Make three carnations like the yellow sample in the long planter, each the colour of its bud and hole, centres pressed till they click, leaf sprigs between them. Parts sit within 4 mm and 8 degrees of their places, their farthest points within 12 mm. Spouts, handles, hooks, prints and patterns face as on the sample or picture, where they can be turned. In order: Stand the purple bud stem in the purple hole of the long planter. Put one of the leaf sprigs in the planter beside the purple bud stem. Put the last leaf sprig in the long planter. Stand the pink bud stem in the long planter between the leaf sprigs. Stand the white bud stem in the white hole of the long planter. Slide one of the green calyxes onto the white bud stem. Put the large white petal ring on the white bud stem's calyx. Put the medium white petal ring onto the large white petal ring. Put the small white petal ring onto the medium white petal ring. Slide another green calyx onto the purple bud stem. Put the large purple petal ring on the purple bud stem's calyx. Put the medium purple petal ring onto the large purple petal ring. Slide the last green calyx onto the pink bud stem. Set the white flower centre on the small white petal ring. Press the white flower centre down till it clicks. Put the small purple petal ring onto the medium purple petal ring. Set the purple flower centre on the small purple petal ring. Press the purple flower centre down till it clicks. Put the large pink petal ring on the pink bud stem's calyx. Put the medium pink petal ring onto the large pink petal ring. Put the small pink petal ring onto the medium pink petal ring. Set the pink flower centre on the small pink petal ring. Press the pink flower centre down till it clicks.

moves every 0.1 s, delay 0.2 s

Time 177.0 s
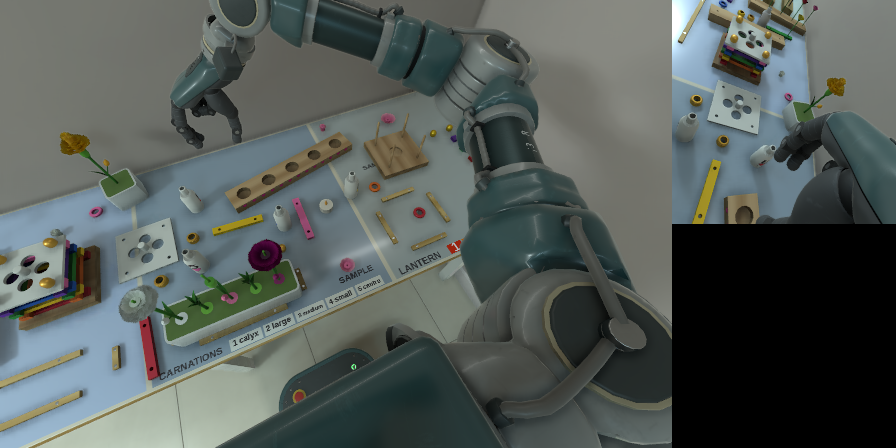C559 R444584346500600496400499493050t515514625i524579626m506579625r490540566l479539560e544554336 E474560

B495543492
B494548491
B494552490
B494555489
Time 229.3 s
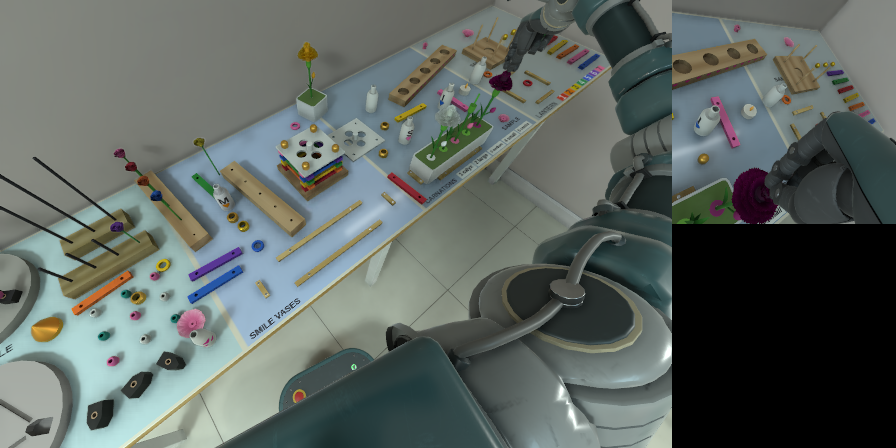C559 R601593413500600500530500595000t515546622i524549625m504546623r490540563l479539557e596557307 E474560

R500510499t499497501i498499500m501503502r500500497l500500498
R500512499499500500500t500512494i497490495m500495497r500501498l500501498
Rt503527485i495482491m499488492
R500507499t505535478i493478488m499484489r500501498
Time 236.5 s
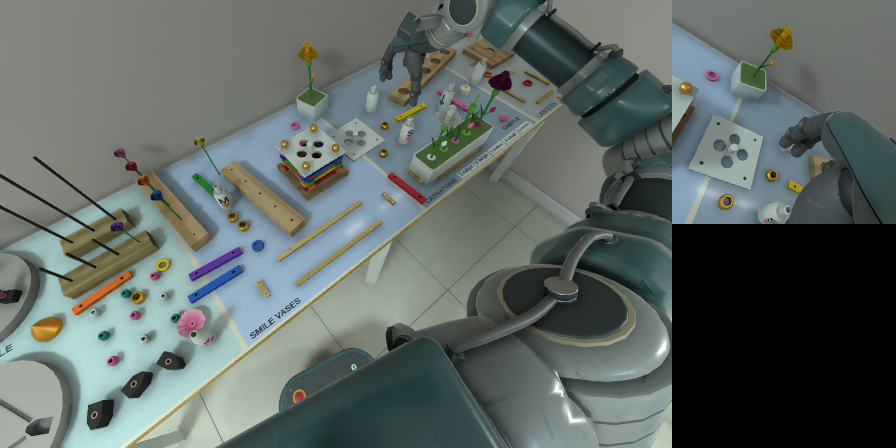C559 R524592385501600500446501584084t515497625i524597625m507596625r490540566l478539559e595560308 E474560

R455510470500484500500
R455511469500484500500e488509510
R456511468500484500500
R457511467500485500500
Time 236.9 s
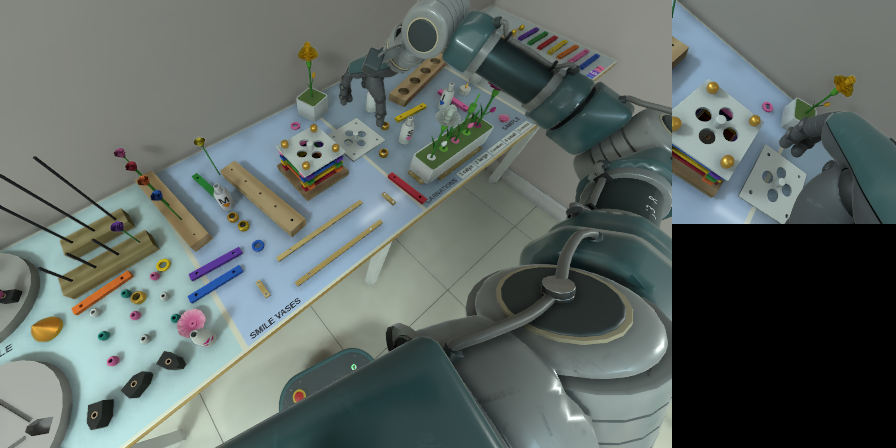C559 R504596372501600500427500569084t515497625i524597625m507596625r490540566l478539559e590564313 E474560

R458511466500485500500
R458511466500484501500
R458511465500484501500
R459512464500485500500
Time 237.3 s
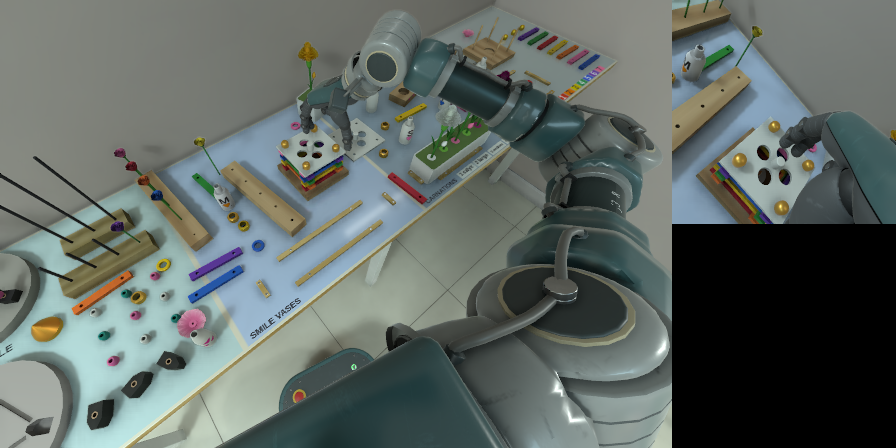C559 R486602358500600500413500550084t515497625i524597625m507596625r490540566l478539559e582570318 E474560

R460511463500485500500
R461511462500484500500
R462511461500484500500
R462510461500484500500
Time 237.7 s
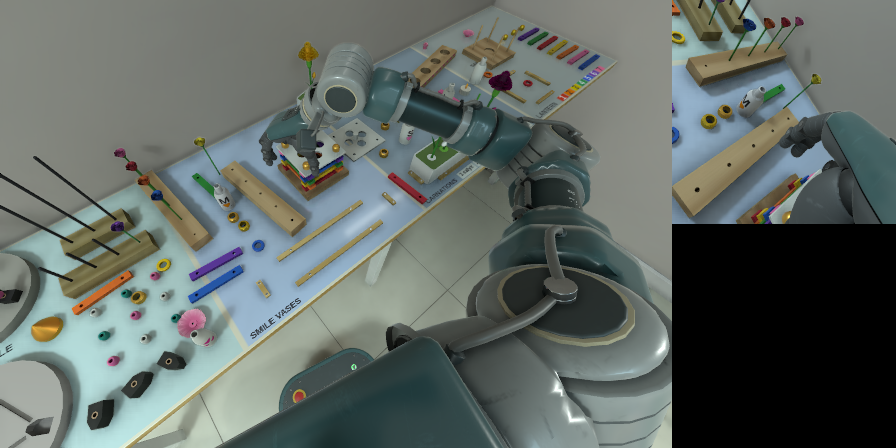C559 R470606345500600500405500531084t515497625i524597625m507596625r490540566l478539559e571578323 E474560

R463510460500485500500e469511509
R464510458500485500500
R465509457500484500500
R466509457500484500500
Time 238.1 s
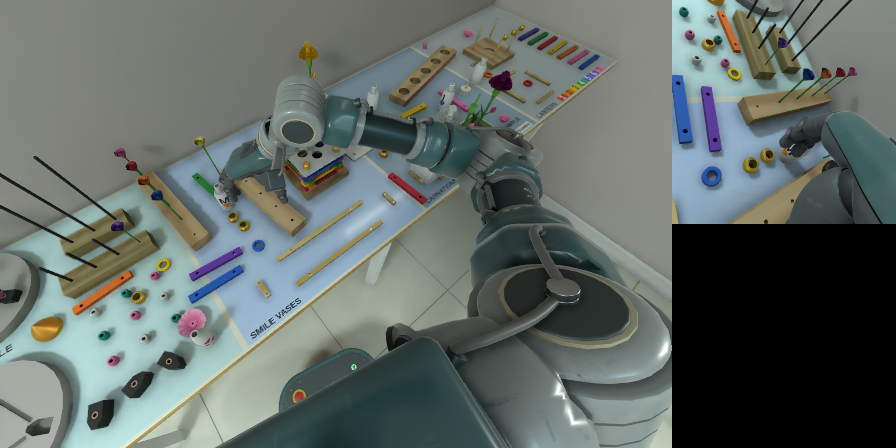C559 R454611328501600500400501508084t515497625i524597625m507596625r490540566l478539559e556583327 E474560

R468509456500485500500
R469508455500485501500
R470507454500484501500
R471508454500484500500
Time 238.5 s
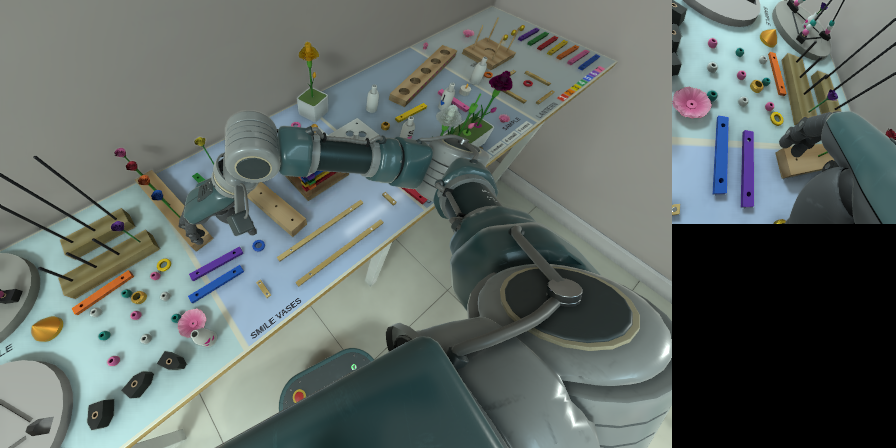C559 R440615309500600500401500484084t515497625i524597625m507596625r490540566l478539559e540589328 E474560

R472508453500484500500
R473509452500485500500
R475513453500485500500
R479516457500485500500
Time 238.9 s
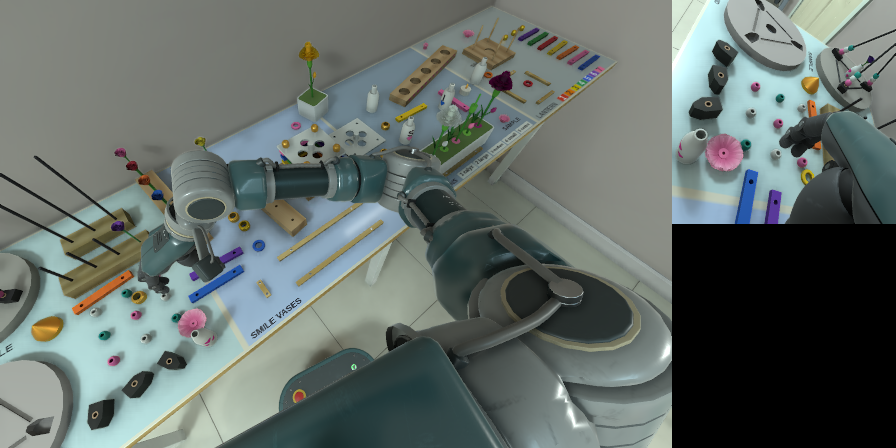C559 R428618289500600500408500461084t515497625i524597625m507596625r490540566l478539559e522593326 E474560

R488512474500491500500
R496506491
R500502499
hold
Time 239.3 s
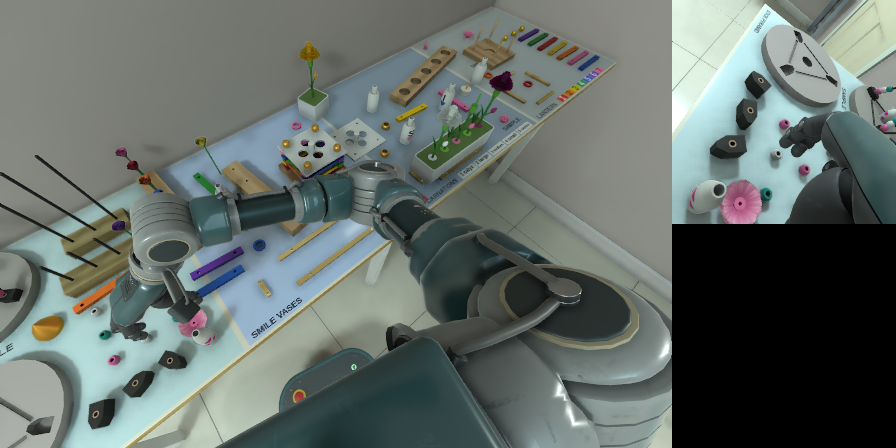C559 R422624278501600500414501449084t515497625i524597625m507596625r490540566l478539559e513595323 E474560

hold
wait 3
R500501499
R500501500
hold
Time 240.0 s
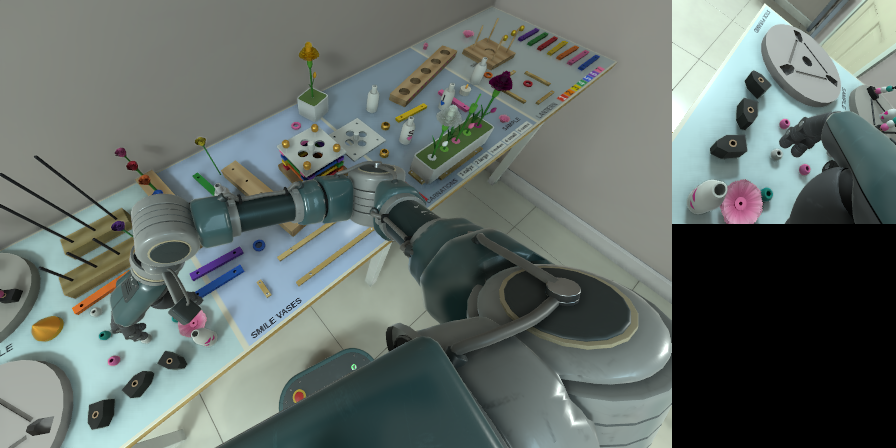C559 R422624278500600500414500449084t515497625i524597625m507596625r490540566l478539559e513596322 E474560

R500500499
hold
hold
R497514499t500504500i500495500m500495500
R495528500
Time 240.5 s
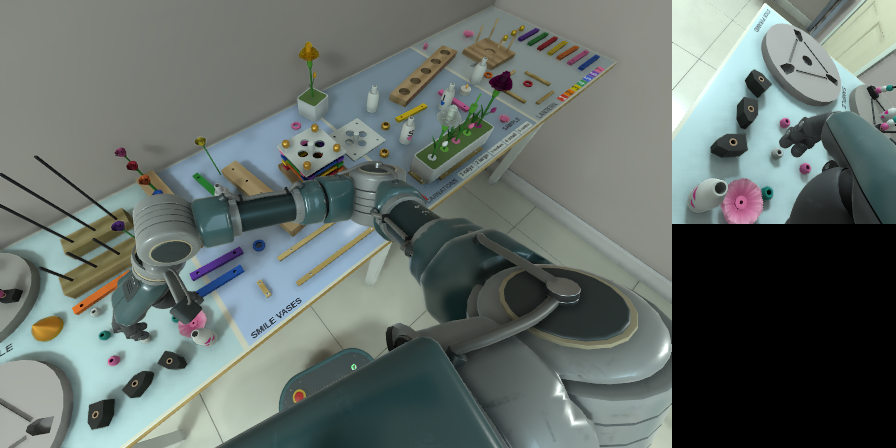C559 R422624278500600500414500449084t515497625i524597625m507596625r490540566l478539559e514596322 E474560

R496536500t500504500i500495500m500495500
R498536499t500504500i500495500m500495500
R500531499500500501500t500504500i500495500m500495500
R500524499t500504500i500495500m500495500
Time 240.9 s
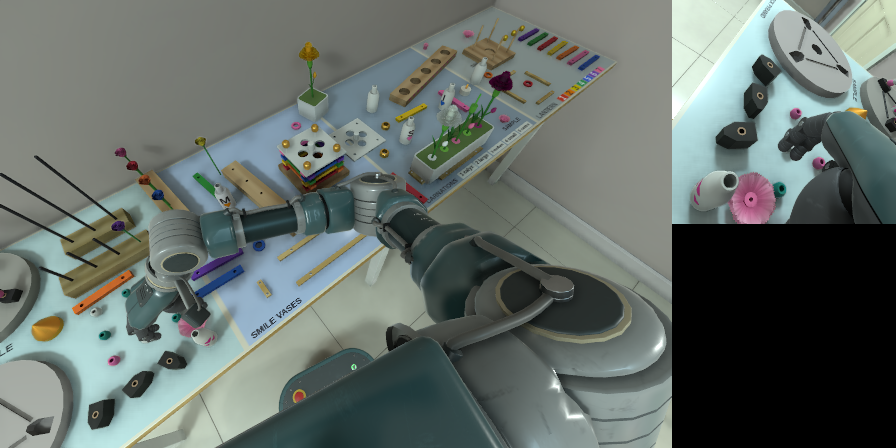C559 R420638279501600500414501449074t515502625i524591625m507590625r490540566l478539559e515601319 E474560

R500515499t500504500i500495500m500495500
R500508498t500504500i500495500m500495500
Rt500504500i500495500m500495500
Rt500504500i500495500m500495500
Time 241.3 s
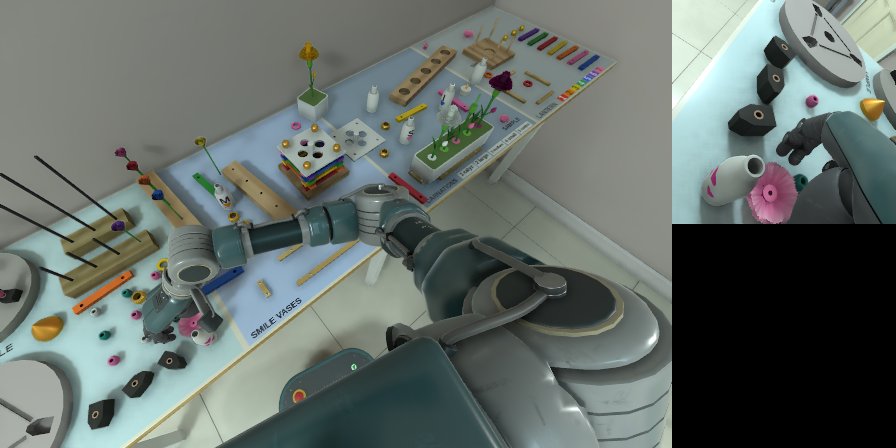C559 R421645279500600500414500449062t515507625i524584625m507584626r490540566l478539559e517604317 E474560

Rt500504500i500495500m500495500
Rt500504500i500495500m500495500
Rt500504500i500495500m500495500
Rt500499500i499500500m500494500
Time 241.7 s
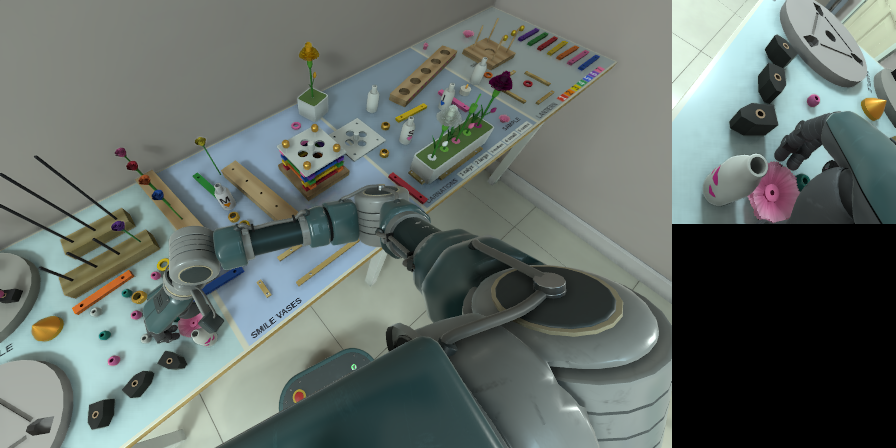C559 R421645278500600500414500449053t515511625i524579625m506578626r490540566l478539559e517604317 E474560

Rt500503500i500499500m500499500
Rt500507500i500498500m500499499r500501498l501500498
R499498499r500500497
R498489500i500497500m500497499l501500497
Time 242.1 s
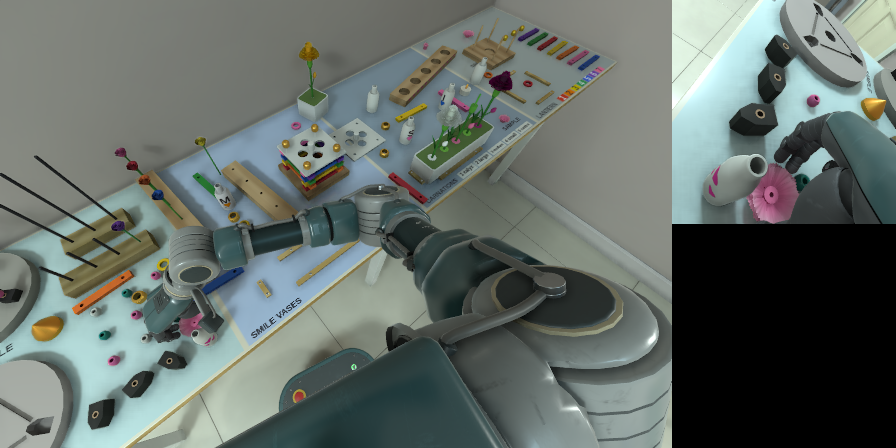C559 R421645279500600500414500449052t515511625i524578626m507577626r490541565l479539558e517604317 E474560

R497478501t500506499i499496499r500500497
R495466503r500500497l500500498
R494457506l500500498
R503455513500505499500
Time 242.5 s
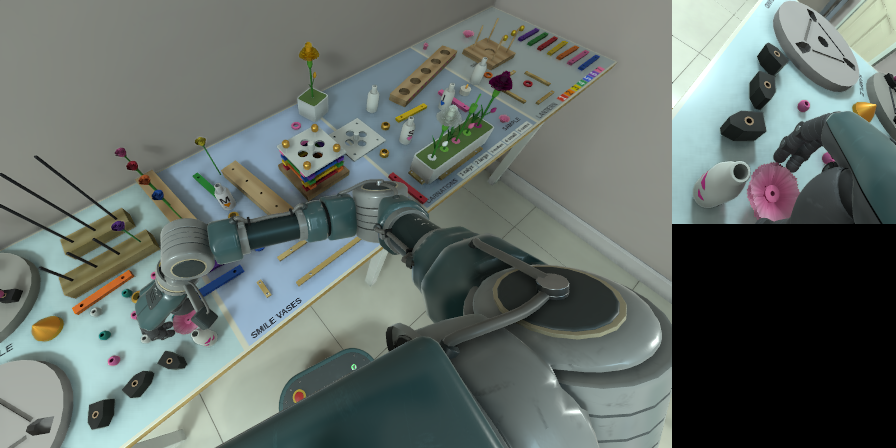C559 R419636280500600500414500449051t515511624i524577625m506577625r490540562l479539556e515600319 E474560

R515460522500510499500i500497500r499501498l500501498
R526469530500512500500
R532477535500512500500
R535483538500512500500e544486512
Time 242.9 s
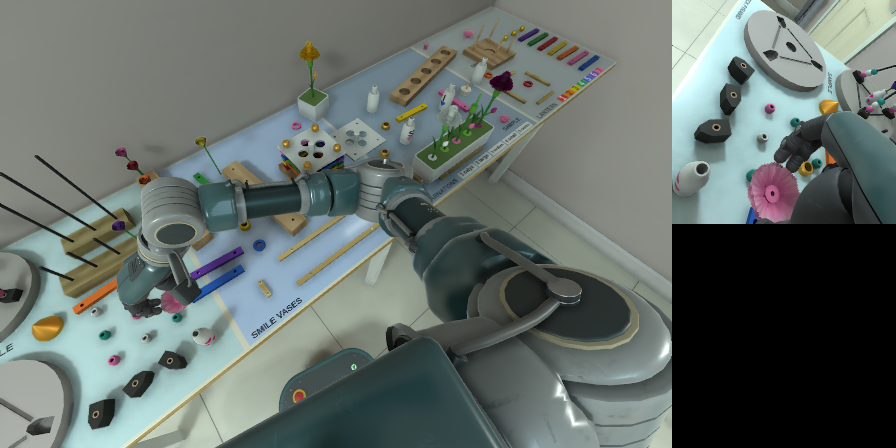C559 R425619289500600500409500459051t515511624i524578625m506577625r490541559l479540554e520593325 E474560

R535486538500511500500
R535488537500511500500
R536489536501512499500
R537489536501512499500
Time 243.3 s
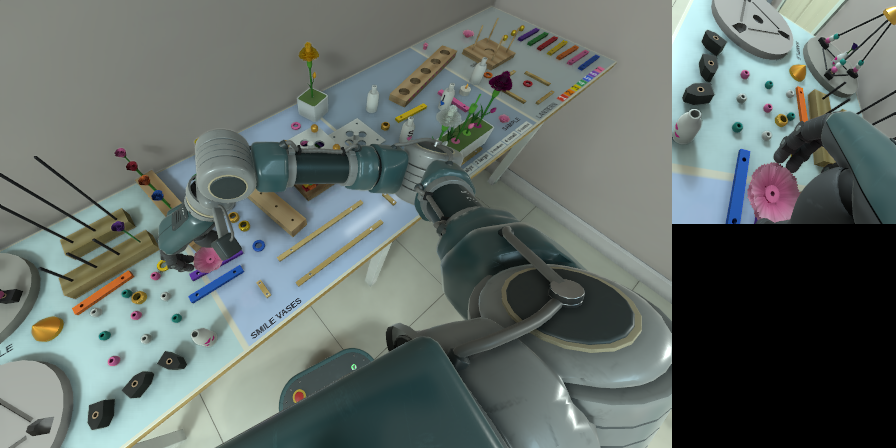C559 R440613306499600500403499476051t515511624i524578625m506577625r490541559l478541553e540588329 E474560

R537489536500512500500
R538490535500512500500
R539490534500511499500
R539489534501511499500
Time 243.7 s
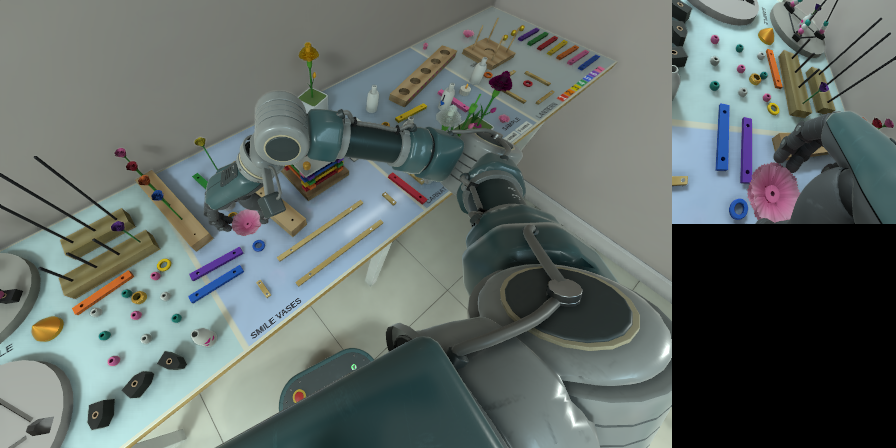C559 R457608322500600500400500494051t515511624i524578625m506577625r490541559l478541553e559582327 E474560

R539488534501512500500
R540488533500512500500
R541488532500512499500
R540488532500512499500
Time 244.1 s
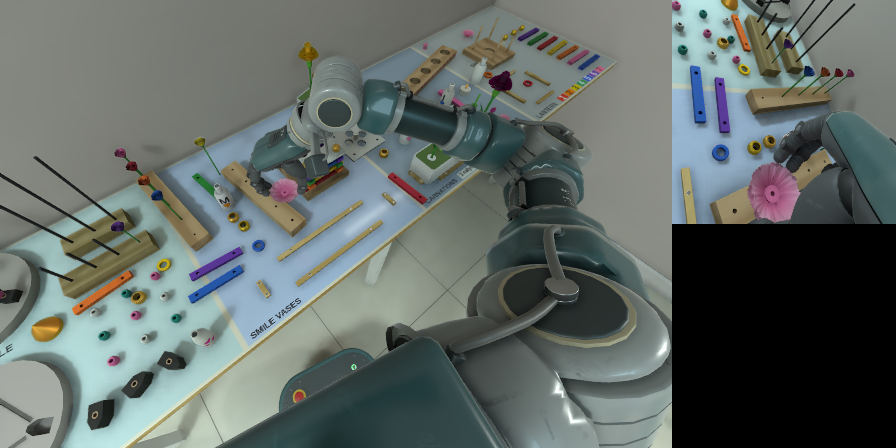C559 R477603338500600501401500514051t515511624i524578625m506577625r490541559l478541553e576575321 E474560

R540489531500512500500
R542489531501512500500
R542488531501511500500
R542488530500511499500t501506500r500501500
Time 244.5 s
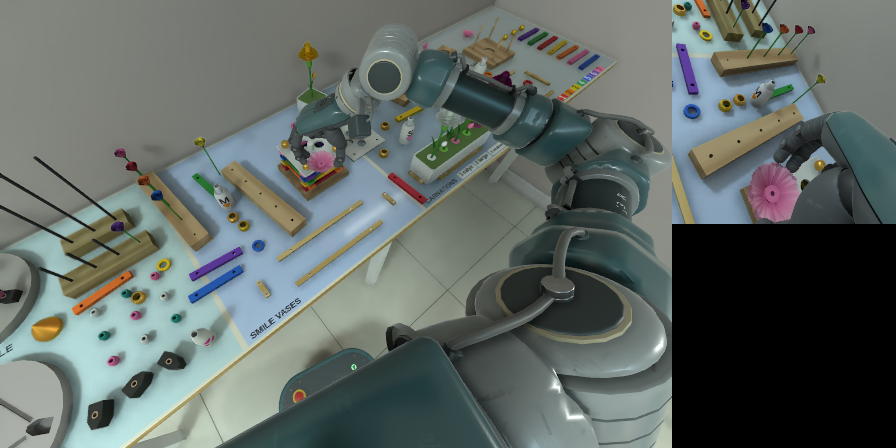C559 R496598353500600501405500532051t515511624i524578625m506577625r490541559l478541553e589566313 E474560

R543489530500512499500
R543489529501511500500
R543489529501508500500
R544489528500505499500
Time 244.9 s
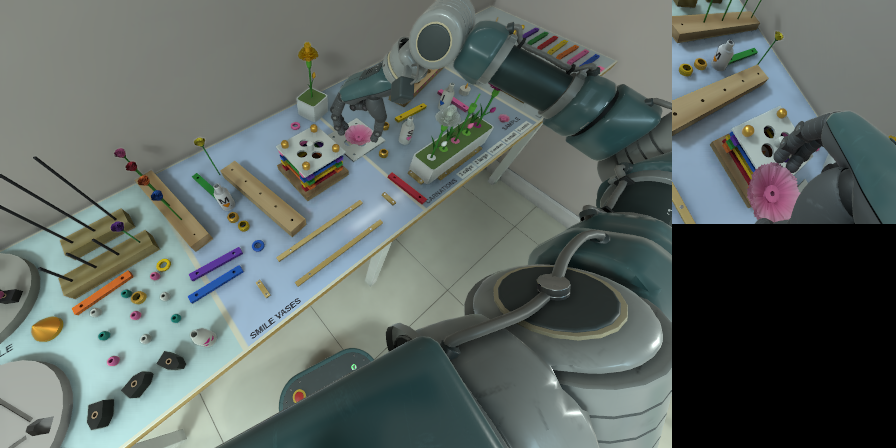C559 R512593364501600501411500545051t516511624i524578625m506577625r490542559l478541553e598558305 E474560

R544489528
R544490527
R545490526
R546490525
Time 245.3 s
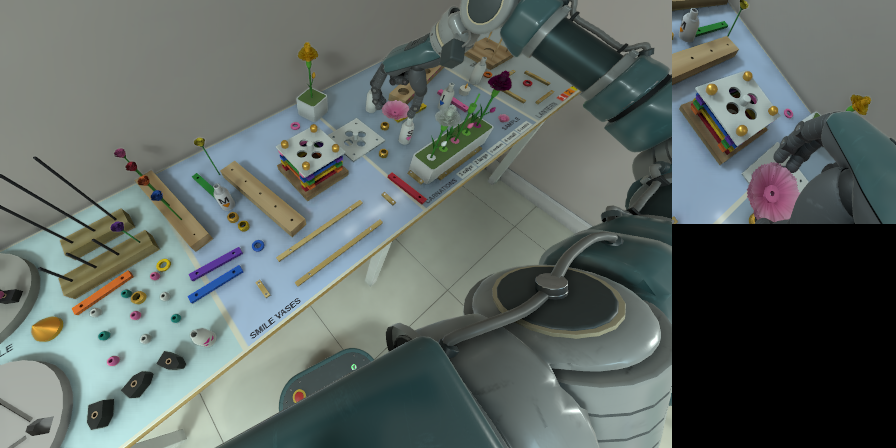C559 R532589377501600501413501549051t516511624i524578625m506577625r490542559l478541553e600555302 E474560

R546491524
R546492524e495501507
R546492524
R547492523
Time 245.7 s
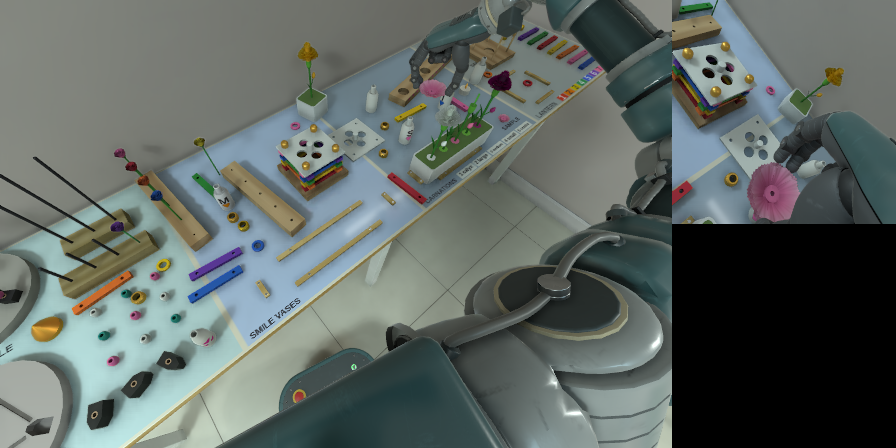C559 R555585390501600501413501549051t516511624i524578625m506577625r490542559l478541553e599554303 E474560

R547493522
R548494521
R545495519
R527499510
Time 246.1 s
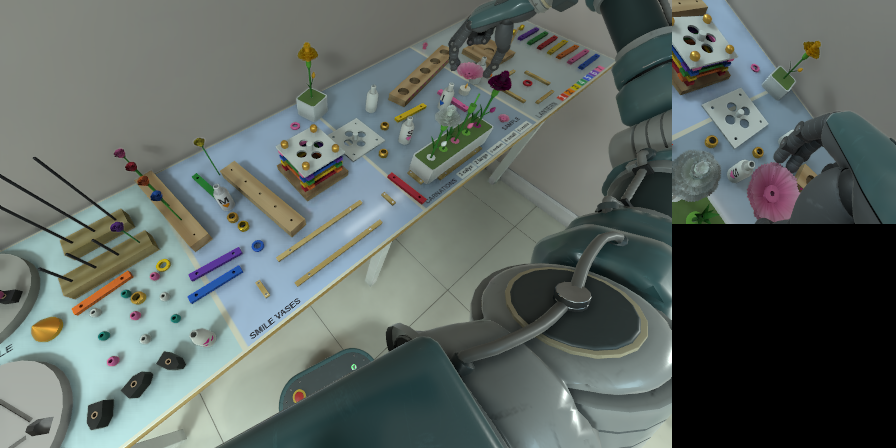C559 R577582399501600501413500549051t516511624i524578625m506577625r490542559l478541553e593556311 E474560

R507502501
hold
R499499498
hold
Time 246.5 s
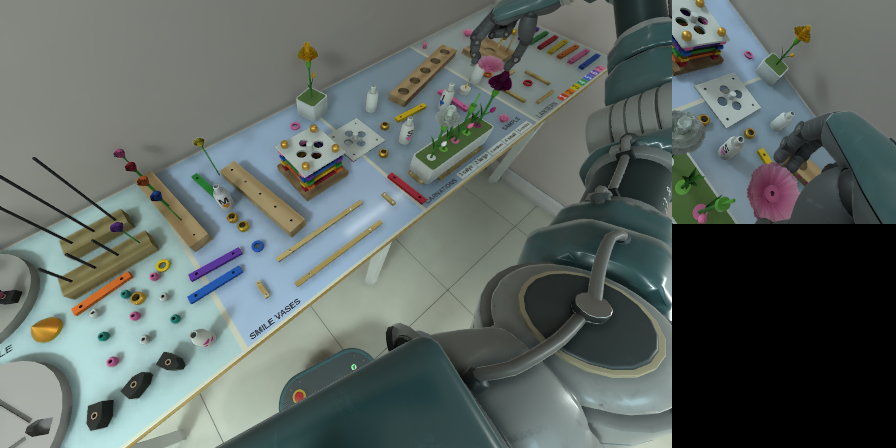C559 R581583401501600501413501549051t516511624i524578625m506577625r490542559l478541553e589555315 E474560

hold
hold
hold
R499499496
R499499496
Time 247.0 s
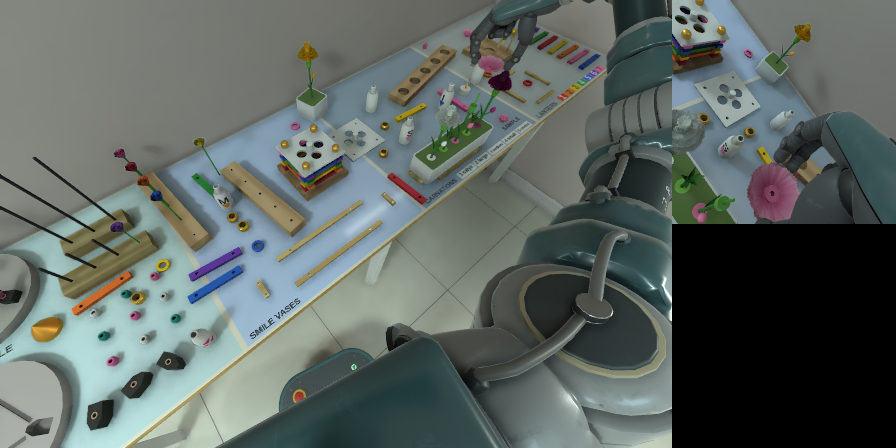C559 R581583401502600501413501549051t516511624i524578625m506577625r490542559l478541553e589555315 E474560

hold
hold
R498516490501499502500
R498531484501499504500
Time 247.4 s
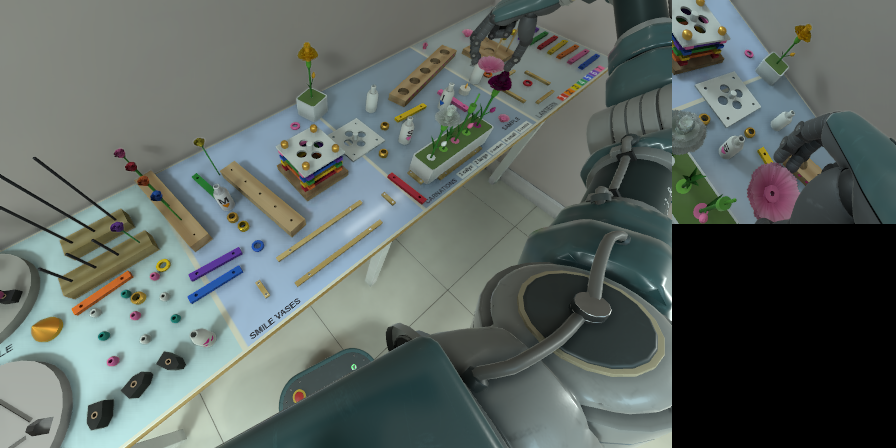C559 R581583401502600501413501549051t516511624i524578625m506577625r490542559l478541553e589555315 E474560

R500527487501500503500
R500515494
R498511498
R498510499
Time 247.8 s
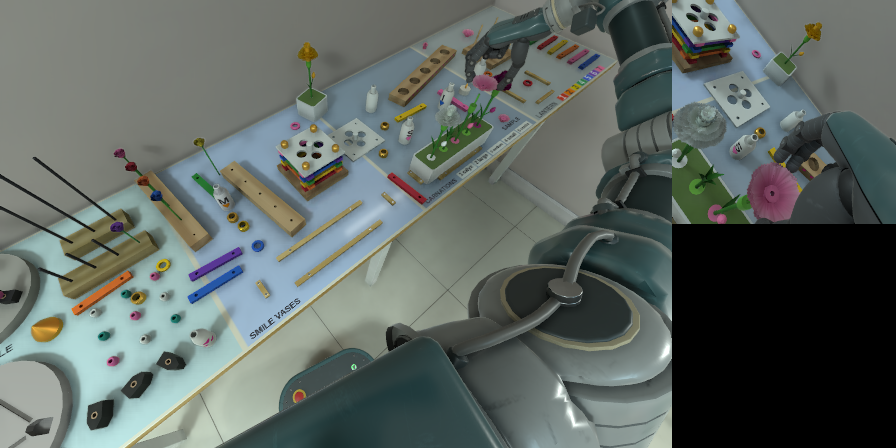C559 R581593397498600502413497548051t516511624i524578625m506577625r490542559l478541553e595558308 E474560

R499506498
hold
hold
hold
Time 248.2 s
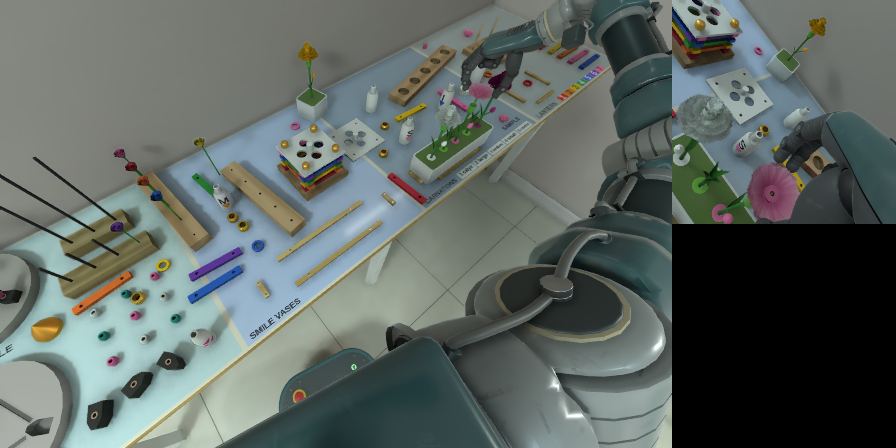C559 R581596397498600502413497548051t516511624i524578625m506577625r490542559l478541553e595559307 E474560

R499508498t500505500i499497500e499501501
R499515498t500502500i500499500m500499500e500500500
R500514498t500499500i500501500m500501500e499502501
R500508498t500499500i500502500m500502500e498504501
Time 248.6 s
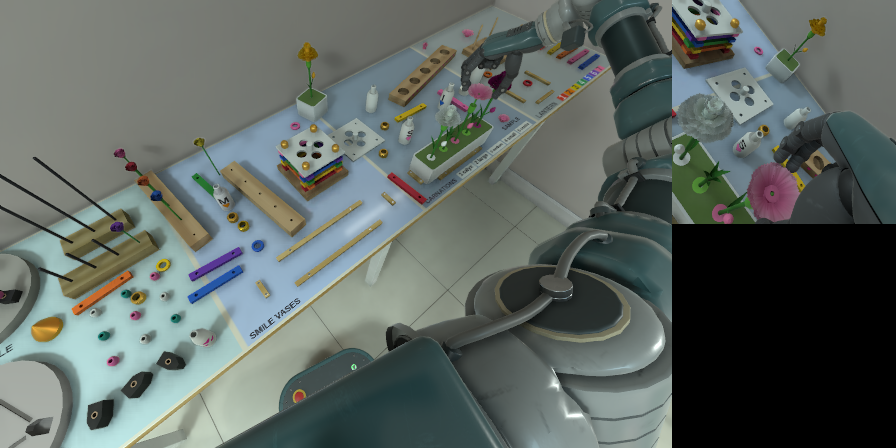C559 R580600397498600502412497548052t516511624i524578625m506577625r490542559l478541553e596559307 E474560

R499504498t500498500i500502500m500502500
Rt500497500i500503500m500503500
R499497498t500495500i500507500m500507500r500500501l500500501
R499493498t500490500i500512500m500513500r500498503l500500502
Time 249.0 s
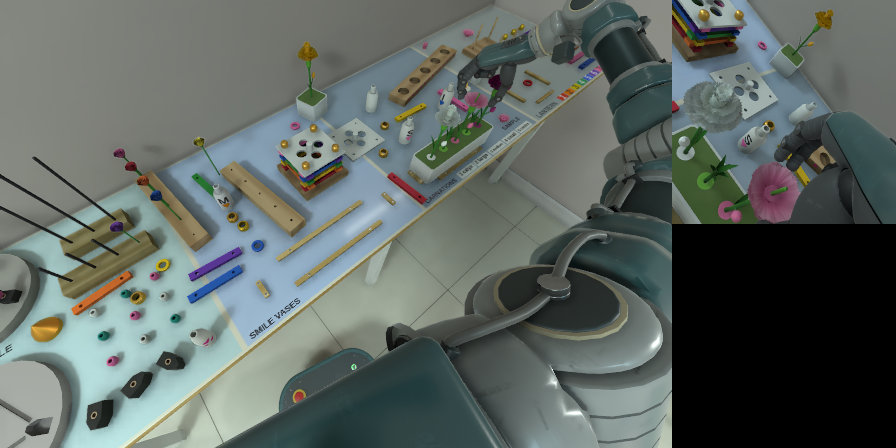C559 R581602397498600502413497548056t515509624i524580625m507579625r490542559l478541553e596559307 E474560

R499484498t500493500r500499505
R498474498t500497500r500499505
R492466500r500501503l500500502
R484464504r500500502
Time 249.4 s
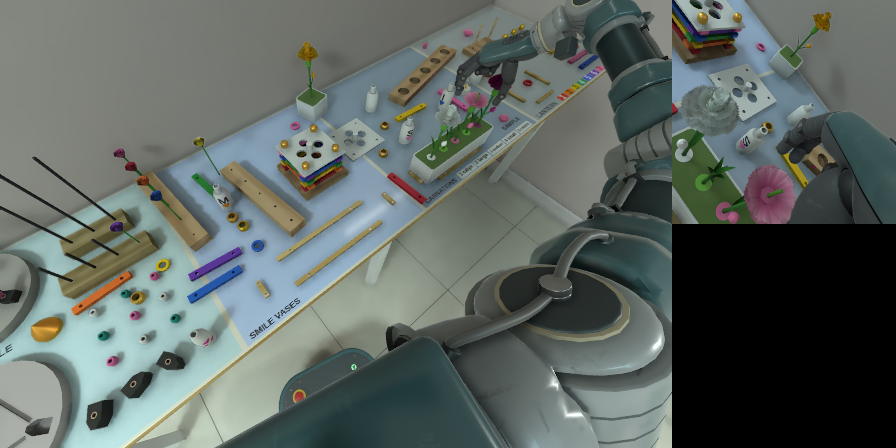C559 R580598397498600502413497548075t515501625i524591626m507591626r490540563l478541555e596558307 E474560

R473471508500502500500
R465479510500505500500l500500502
R462484511500507499500r500500501
R462489512500508499500
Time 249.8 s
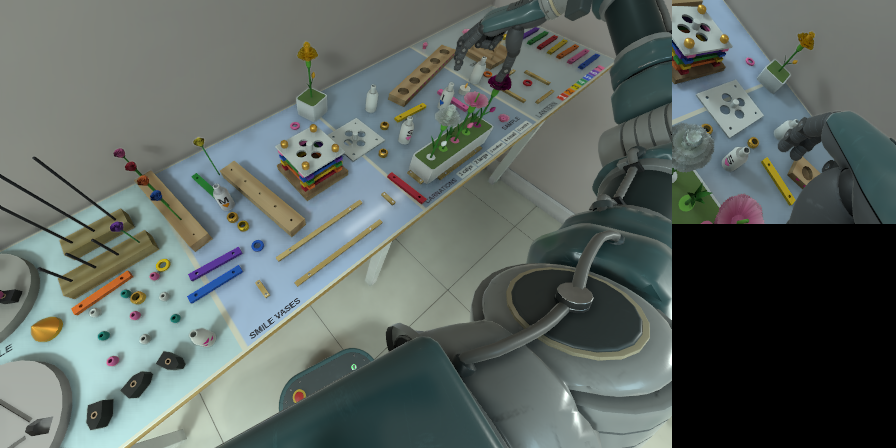C559 R570584401498600502414497552075t515501624i524592625m507592625r490540565l478540557e592557312 E474560

R464500511500508500500l501499501
R469510509501508501500
R482509504
R494503500
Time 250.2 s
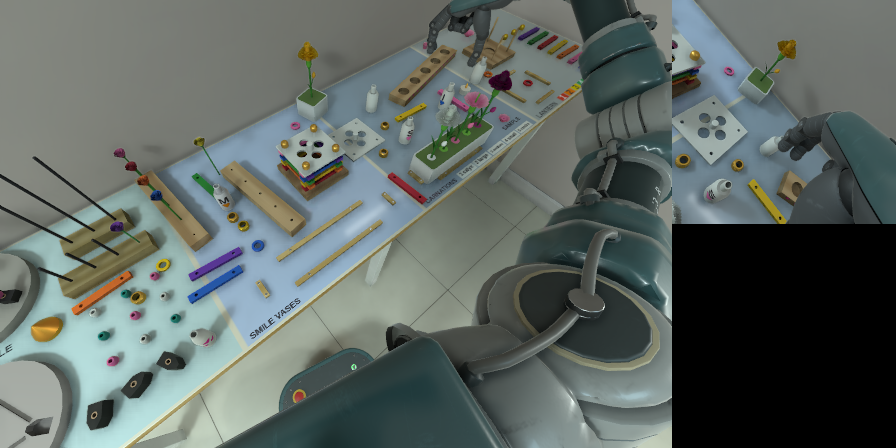C559 R555583407499600502421497562075t515501624i524592625m507592625r490540566l479540559e587559316 E474560

R499499498500500500500
R499499498
hold
hold
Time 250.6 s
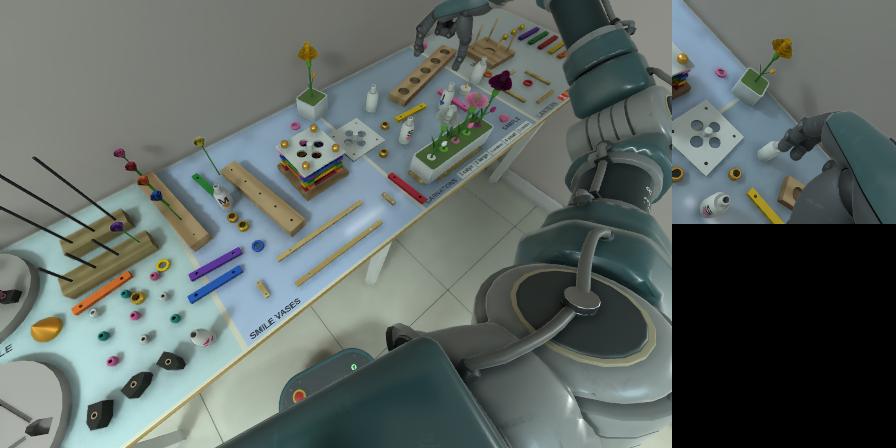C559 R554584407499600503422497562075t515501624i524592625m507592625r490540566l479539559e587560316 E474560

hold
hold
R500499499
hold
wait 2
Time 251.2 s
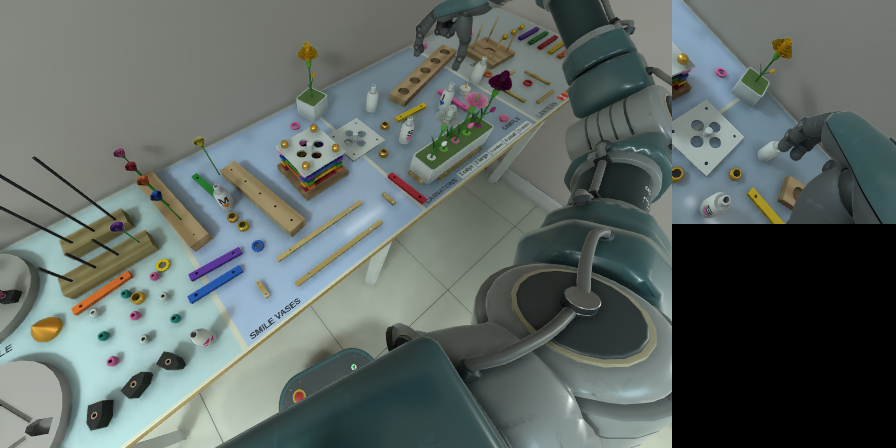C559 R554584408499600503422497562075t515501624i524592625m507592625r490540566l479539559e587560317 E474560

B500499500
B500498500
B501495501
B501492502
B501490502
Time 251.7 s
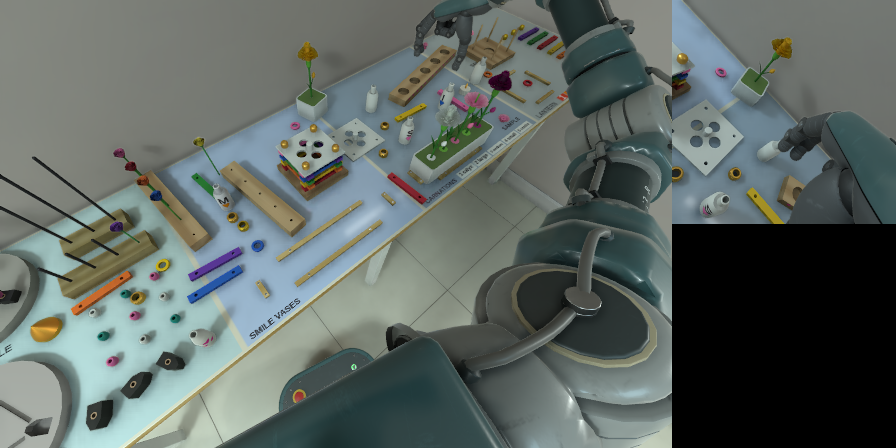C559 R554584408499600503422497562075t515501624i524592625m507592625r490540566l479539559e587560317 E474560

B501488502
B501485503
B502482504
B502480504
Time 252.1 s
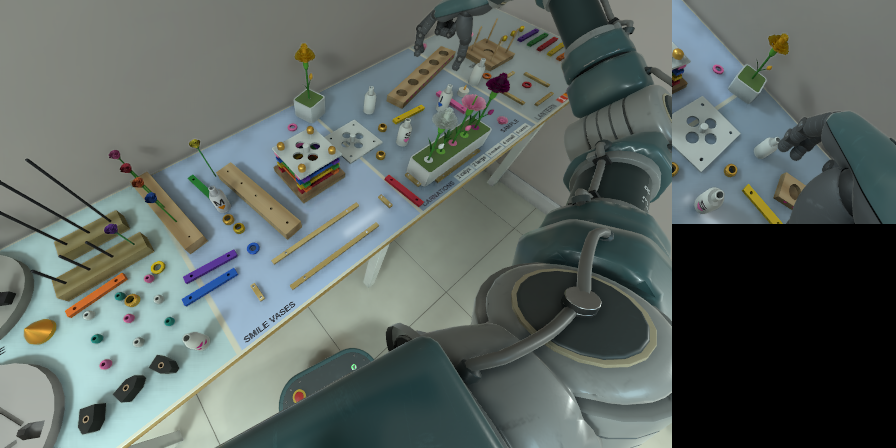C559 R554584408499600503422497562075t515501624i524592625m507592625r490540566l479539559e587560317 E474560

B502478504
B502476505
B503474506
B503472506
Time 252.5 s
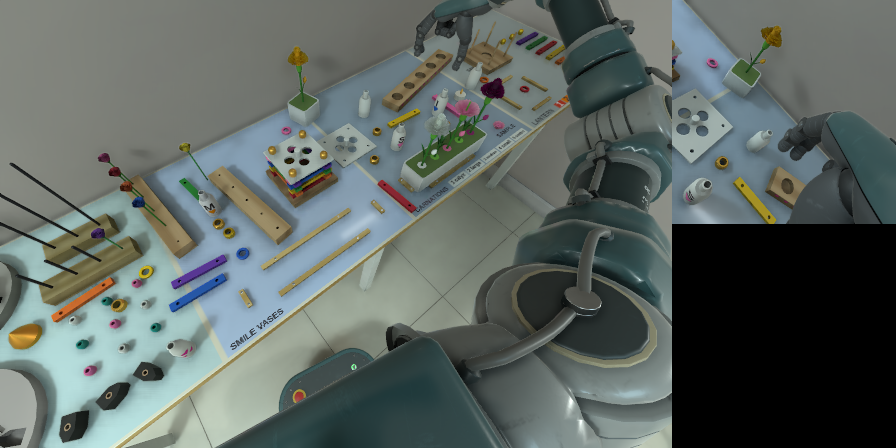C559 R554584408499600503422497562075t515501624i524592625m507592625r490540566l479539559e588560318 E474560

B503470506
B503468506
B503466507
B504464508
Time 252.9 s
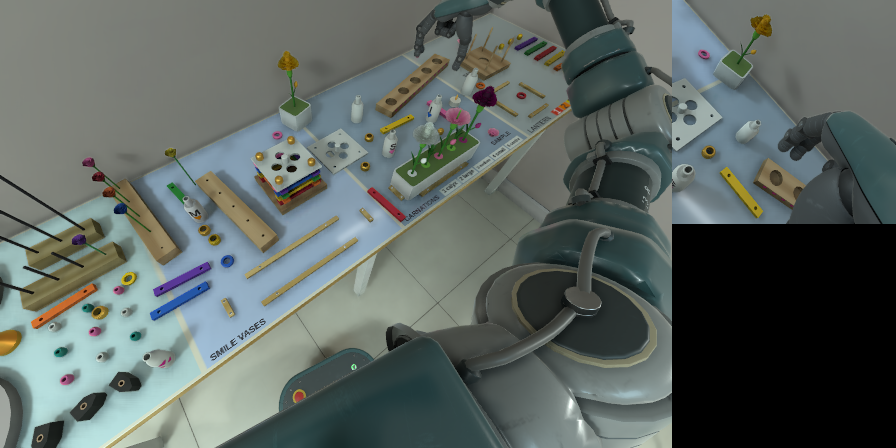C559 R554584408499600503422497562075t515501624i524592625m507592625r490540566l479539559e588560318 E474560

B504462508
B504460508
B504459508
B504457509
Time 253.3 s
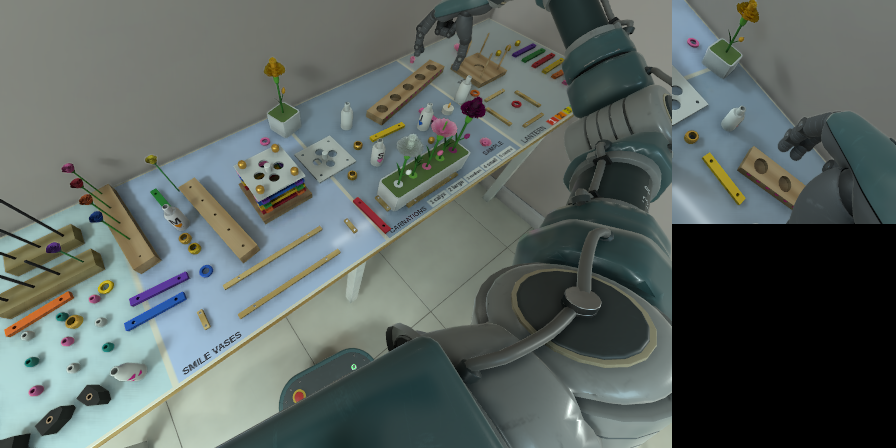C559 R554584408499600503422497562075t515501624i524592625m507592625r490540566l479539559e588560318 E474560

B504456509
B505455509
B505454509
B505453510
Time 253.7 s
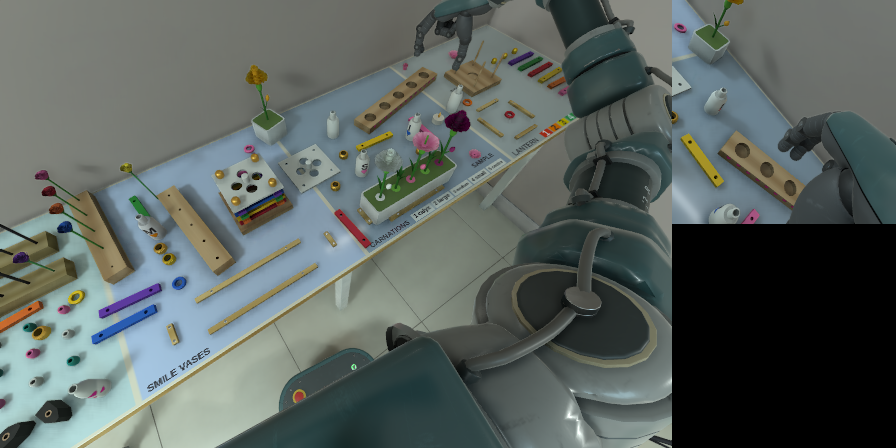C559 R554584408499600503422497562075t515501624i524592625m507592625r490540566l479539559e588560318 E474560

B505452510
B505451510
B505451510
B505450510
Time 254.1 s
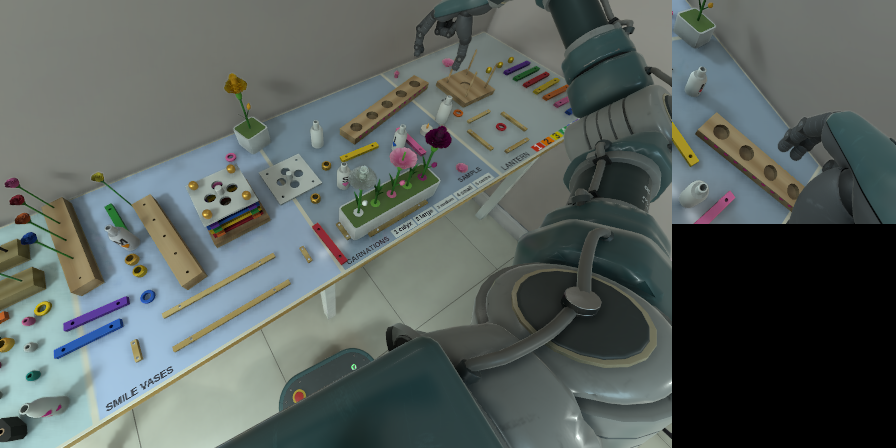C559 R554584408499600503422497562075t515501624i524592625m507592625r490540566l479539559e589560318 E474560

B505450510
B505450510
B505450511
B505449511
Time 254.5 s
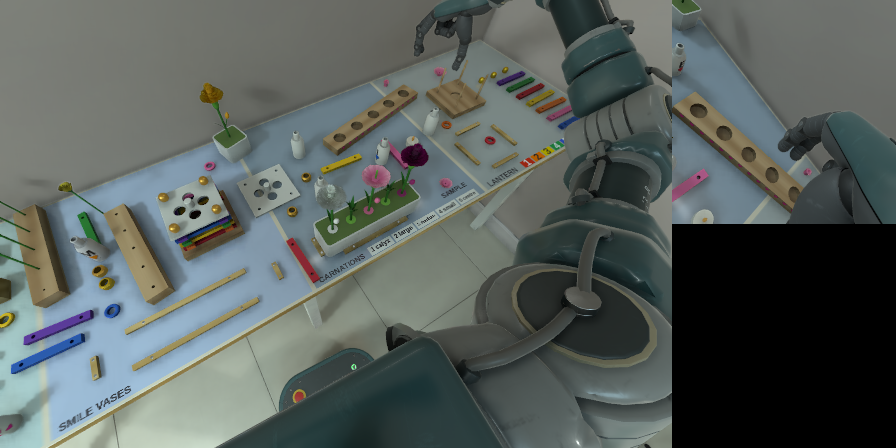C559 R554584408499600503422497562075t515501624i524592625m507592625r490540566l479539559e589560318 E474560

B505449511
B505449510
B506450510
B506451510
